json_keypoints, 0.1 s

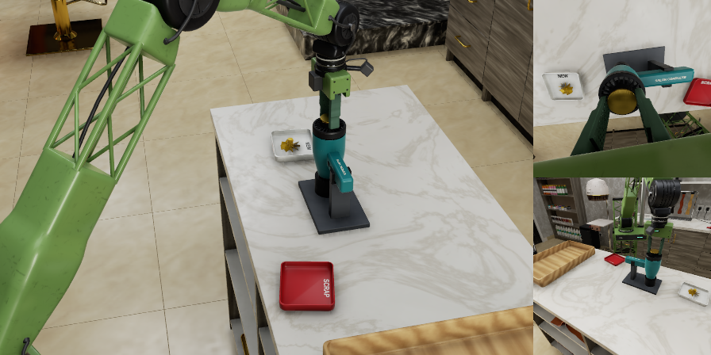R 940 64 202, 0 -1 -100, -42 -91 1, 40. Base. Camera -140 -896 1057, 56 60 -57, 72 -69 -3
{"arm": {"points": [940.3, 64.7, 322.1, 952.8, 91.5, 202.0, 927.5, 36.6, 202.3]}, "base": [0.0, 0.0, 0.000]}

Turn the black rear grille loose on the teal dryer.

{"arm": {"points": [939.8, 64.9, 321.9, 946.3, 98.8, 201.7, 933.5, 29.5, 202.2]}, "base": [-0.1, -0.1, 0.000]}
